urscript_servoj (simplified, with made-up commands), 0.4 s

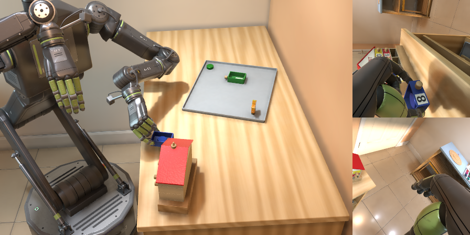R joints 124 38 -88 103 -96 102 -99, 473 -161 360, -1 0 -100, 94 -34 -1, 96, tips 15 -12 123, 21 106 124, 4 106 125, -13 107 122, -28 104 102. L joints 45 35 -62 125 14 -79 1, 477 93 63, 56 36 -75, -53 84 0, 29, tips 15 -17 124, 15 -76 125, 7 -45 63, -10 -42 56, -22 -42 51. Torso joints 325. Base. Camera 1353 -618 1000, -58 54 -61, 71 71 -4
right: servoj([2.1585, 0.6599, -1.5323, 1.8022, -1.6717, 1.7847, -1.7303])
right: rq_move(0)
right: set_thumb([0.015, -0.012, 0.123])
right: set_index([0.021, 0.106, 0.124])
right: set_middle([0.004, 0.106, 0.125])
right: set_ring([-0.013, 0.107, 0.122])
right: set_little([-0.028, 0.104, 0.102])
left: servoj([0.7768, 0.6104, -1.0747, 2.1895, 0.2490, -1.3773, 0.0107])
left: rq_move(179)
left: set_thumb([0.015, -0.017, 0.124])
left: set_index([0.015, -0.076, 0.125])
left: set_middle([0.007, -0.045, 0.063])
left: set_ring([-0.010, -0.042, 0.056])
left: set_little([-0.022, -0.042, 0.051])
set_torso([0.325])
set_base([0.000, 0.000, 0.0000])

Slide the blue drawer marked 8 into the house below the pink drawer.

right: servoj([2.1580, 0.6610, -1.5321, 1.8041, -1.6716, 1.7840, -1.7291])
left: servoj([0.8703, 0.2890, -1.1578, 1.9207, 0.1649, -1.4428, 0.0367])
left: rq_move(219)
left: set_thumb([0.017, -0.041, 0.119])
left: set_index([0.018, -0.052, 0.120])
left: set_middle([0.007, -0.045, 0.062])
left: set_ring([-0.011, -0.042, 0.056])
set_base([0.000, 0.000, -0.0002])
